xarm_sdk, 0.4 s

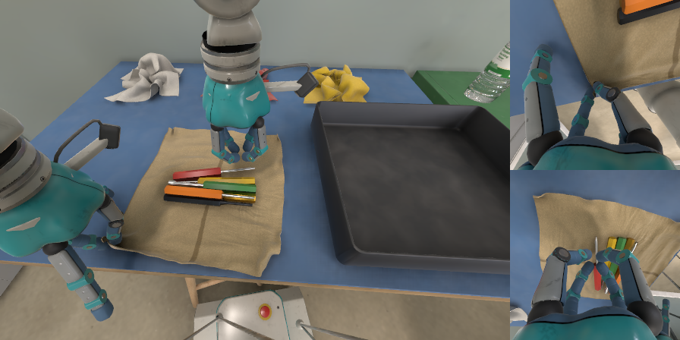R 368 -21 51, -1 -1 -100, -67 74 0, 14, tips 0 -15 121, 11 0 120, 0 12 120, -11 0 120. L 265 168 23, -1 0 -100, 28 -96 0, 0, tips 0 6 126, 76 0 122, 0 -7 128, -84 0 118. Base. Head -9 52. Camera 151 -11 277, 61 -9 -79, -15 -99 0
right.set_servo_cartesian([367.7, -20.6, 50.6, 179.8, -0.7, -137.8])
right.set_gripper_position(92)
right.move_thumb(0.0, -15.3, 121.2)
right.move_index(11.4, 0.0, 120.3)
right.move_middle(0.0, 11.7, 120.5)
right.move_ring(-11.3, 0.0, 120.4)
left.set_servo_cartesian([264.8, 168.0, 22.7, -180.0, 0.4, 16.3])
left.set_gripper_position(0)
left.move_thumb(0.0, 5.6, 125.8)
left.move_index(75.9, 0.0, 121.9)
left.move_middle(0.0, -6.6, 127.7)
left.move_ring(-83.9, 0.0, 118.3)
base.move(0.0, 0.0, 0.0)
head.move(-8.6, 51.7)

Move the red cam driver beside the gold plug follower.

right.set_servo_cartesian([367.7, -20.7, 50.8, 179.8, -0.6, -137.8])
right.set_gripper_position(149)
right.move_thumb(0.0, -17.6, 123.3)
right.move_index(17.8, 0.0, 123.3)
right.move_middle(0.0, 17.6, 123.4)
right.move_ring(-18.0, 0.0, 123.4)
left.set_servo_cartesian([264.7, 167.9, 22.7, -180.0, 0.4, 16.3])
left.move_thumb(0.0, -14.8, 113.3)
left.move_index(76.1, 0.0, 121.9)
left.move_middle(0.0, 22.6, 109.4)
left.move_ring(-84.3, 0.0, 118.3)
base.move(0.1, 0.0, 0.0)
